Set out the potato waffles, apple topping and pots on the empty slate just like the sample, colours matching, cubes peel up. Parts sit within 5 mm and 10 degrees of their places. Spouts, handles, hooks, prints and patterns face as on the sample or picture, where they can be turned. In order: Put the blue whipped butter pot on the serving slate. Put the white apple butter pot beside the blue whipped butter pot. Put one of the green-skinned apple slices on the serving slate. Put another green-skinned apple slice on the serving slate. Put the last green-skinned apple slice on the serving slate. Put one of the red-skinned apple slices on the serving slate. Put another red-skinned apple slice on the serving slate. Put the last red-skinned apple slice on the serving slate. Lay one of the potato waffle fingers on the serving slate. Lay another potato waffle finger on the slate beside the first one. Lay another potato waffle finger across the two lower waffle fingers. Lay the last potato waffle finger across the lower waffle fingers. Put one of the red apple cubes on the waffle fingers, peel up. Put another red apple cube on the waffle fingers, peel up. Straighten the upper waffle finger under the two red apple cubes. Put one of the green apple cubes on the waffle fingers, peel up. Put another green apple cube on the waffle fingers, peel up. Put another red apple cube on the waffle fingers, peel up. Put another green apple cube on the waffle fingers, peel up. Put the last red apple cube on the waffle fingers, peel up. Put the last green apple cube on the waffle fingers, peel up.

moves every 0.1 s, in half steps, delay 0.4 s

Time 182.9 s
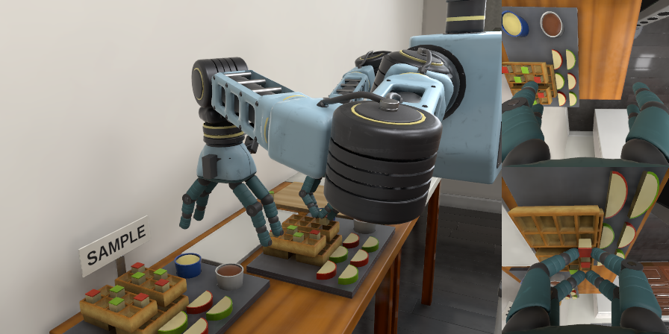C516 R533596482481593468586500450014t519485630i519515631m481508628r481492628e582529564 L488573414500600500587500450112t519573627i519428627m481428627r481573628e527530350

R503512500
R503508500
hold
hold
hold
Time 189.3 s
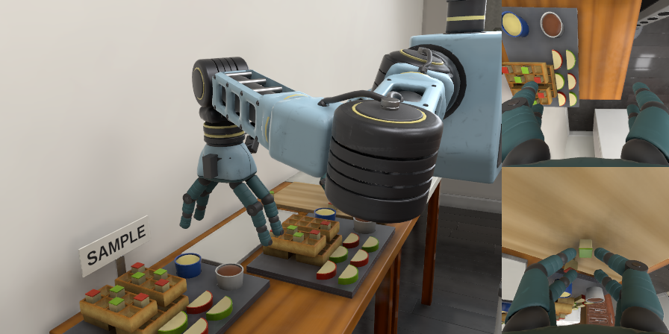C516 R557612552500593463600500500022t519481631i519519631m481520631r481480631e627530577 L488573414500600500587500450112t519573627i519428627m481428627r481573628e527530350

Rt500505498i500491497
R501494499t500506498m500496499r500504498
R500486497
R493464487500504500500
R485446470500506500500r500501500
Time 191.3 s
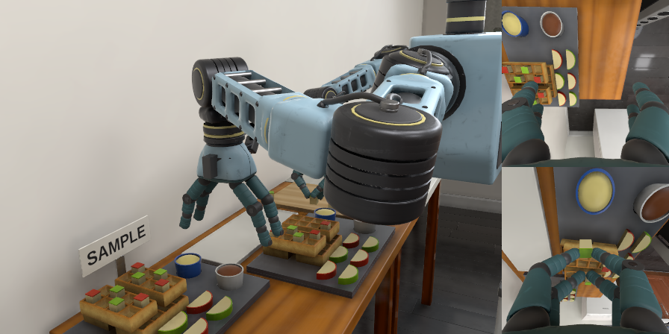C516 R530593504486593467592500462013t519486631i519515631m481509628r481493628e594526572 L488573414500600500587500450112t519573627i519428627m481428627r481573628e527530350

R495508486
hold
hold
hold
hold
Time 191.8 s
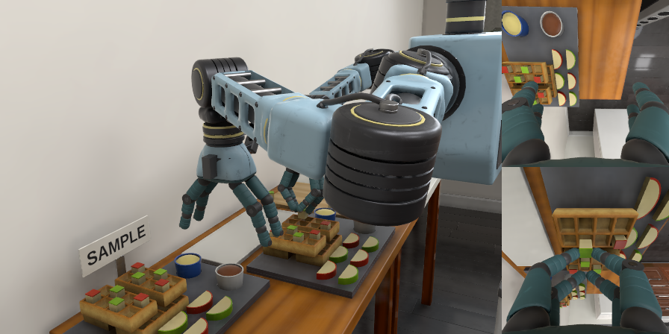C516 R522595489482593468587499451013t519486631i519515631m481509628r481493628e581528564 L488573414500600500587500450112t519573627i519428627m481428627r481573628e527530350

hold
R503500503
hold
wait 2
R504504502500498503500
R504510502500496503500
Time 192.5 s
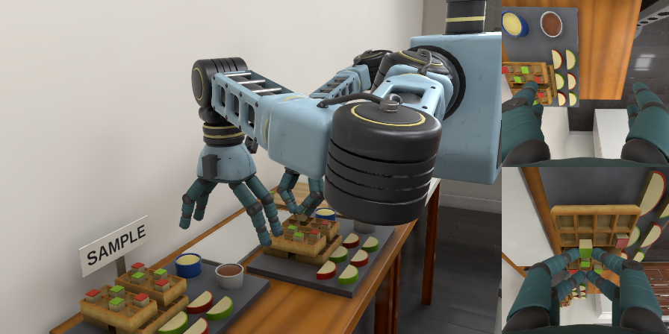C516 R522596489482593468587500450013t519486631i519515631m481509628r481493628e580528563 L488573414500600500587500450112t519573627i519428627m481428627r481573628e527530350

R506516503
R504520502500496500500
R504518502
R503514500
hold
hold
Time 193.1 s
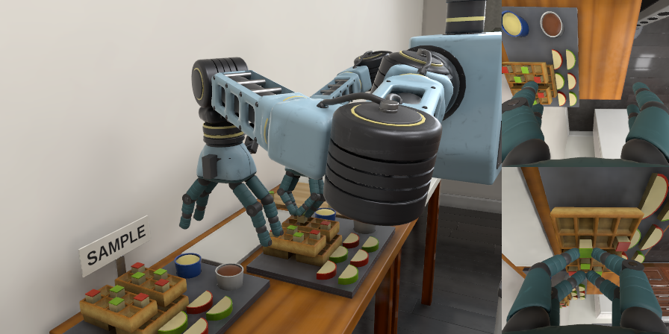C516 R522598489481593467587500451013t519486631i519515631m481509628r481493628e581529564 L488573414500600500587500450112t519573627i519428627m481428627r481573628e527530350

hold
hold
Rt500502500i500496499
Rt500501500i500500499
Rt500498500i500502500m500502500r500498500
Rt500496499i500504500m500505500r500495500
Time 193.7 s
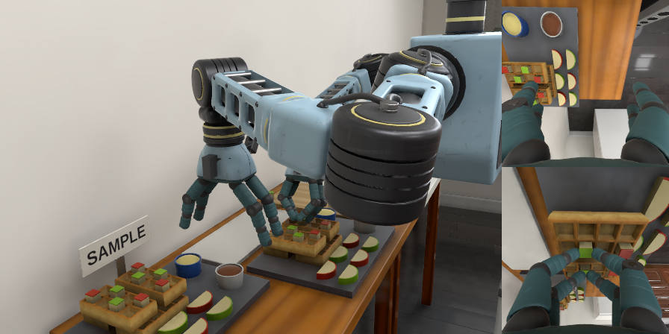C516 R522601489482593467588500452013t519486631i519515631m481509628r481493628e581530563 L488573414500600500587500450112t519573627i519428627m481428627r481573628e527530350

Rt500494500i500505500m500508501r500491501
Ri500504500m500509502r500490502
Ri500502500m500507502r500492502
Rm500505502r500494502
R503496500m500503501
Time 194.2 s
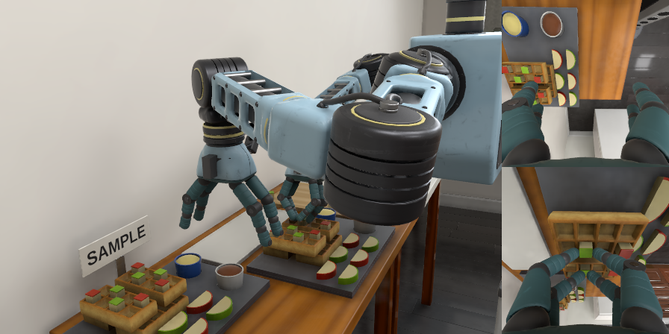C516 R522601489482593467588500452018t519483631i519518631m481510628r481491628e581530563 L488573414500600500587500450112t519573627i519428627m481428627r481573628e527530350

R503490500
R505474506m500502500
R511450515500504500500r500499500e516470515
R521436538500508500500e537460528
R537438569500514500500
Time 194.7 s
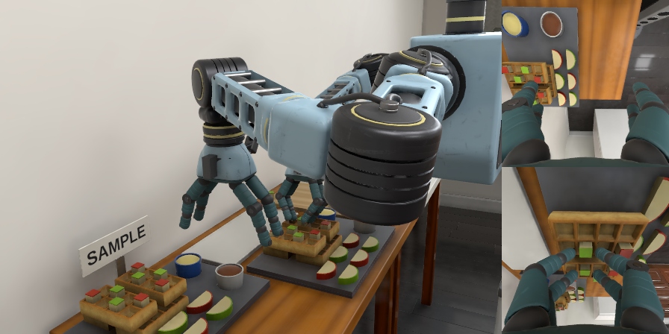C516 R522600489482593467588500452026t519479631i519521631m481520631r481480631e581530563 L488573414500600500587500450112t519573627i519428627m481428627r481573628e527530350

R552456597500518500500
R561482615500522500500
R565506623500524500500
R564526624500524500500
R564540621500524500500
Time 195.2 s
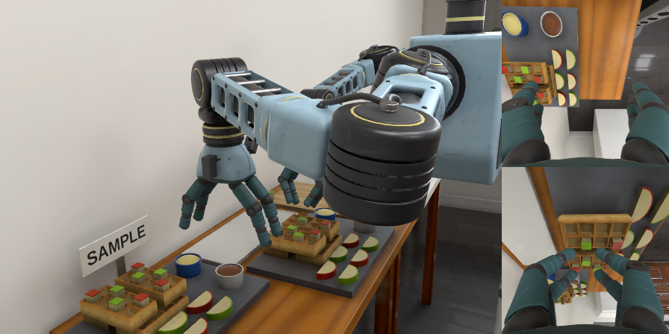C516 R525591495480593468586500449026t519479631i519521631m481521631r481479631e587525568 L488573414500600500587500450112t519573627i519428627m481428627r481573628e527530350

R561548615501524499500e613514510
R557552605501522499500e598508502
R549552594501518499500
R540546575501514499500
R529540555501510499500
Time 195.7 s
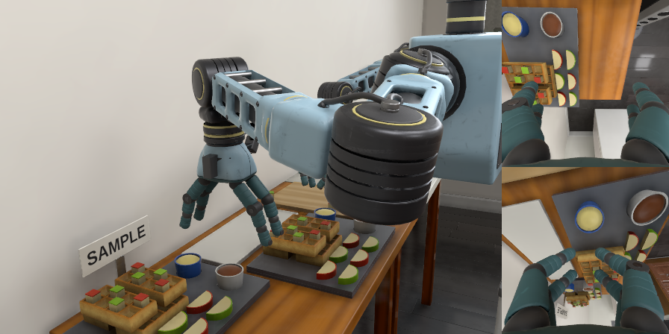C516 R537592520474592471576501435026t519479631i519521631m481521631r481479631e614525577 L488573414500600500587500450112t519573627i519428627m481428627r481573628e527530350

R520530533501508499500
R511520517
R505510506500502500500
hold
hold
